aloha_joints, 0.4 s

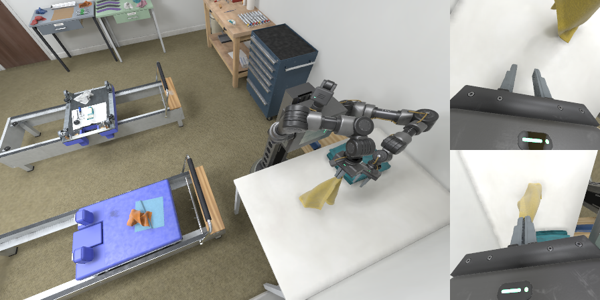R joints 158 18 -123 99 -74 54 67, 453 -184 1255, 12 0 -99, -99 -7 -12, 2. L joints 112 35 -106 125 -50 -3 -72, 493 97 985, 25 -45 -86, -94 -32 -11, 33. Torso joints 675. Base. Camera 603 -818 2081, -51 20 -84, 39 92 -2
[1.956, 0.603, -1.858, 2.175, -0.867, -0.050, -1.253, 0.30, 2.753, 0.313, -2.140, 1.724, -1.294, 0.951, 1.178, 0.02, 0.675, 0.000, 0.000, 0.000]

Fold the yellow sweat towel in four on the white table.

[1.919, 0.607, -1.837, 2.209, -0.820, -0.126, -1.231, 0.30, 2.824, 0.298, -2.188, 1.684, -1.279, 0.956, 0.889, 0.00, 0.675, 0.000, 0.000, 0.000]
